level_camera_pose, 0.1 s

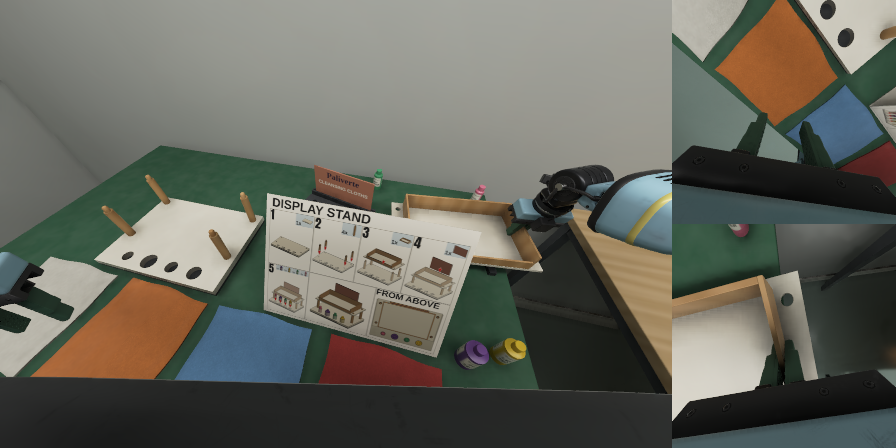R 512 492 418, 3 98 21, 99 0 -15, 5. L -450 347 123, 0 100 0, 95 0 31, 46. Base. Camera 1373, 0 74 67, 100 0 0
R628623354503598521599500485005 L388587281500600500595500531046 B500500500

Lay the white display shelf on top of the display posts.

R628618354501598521599502485000 L387587281
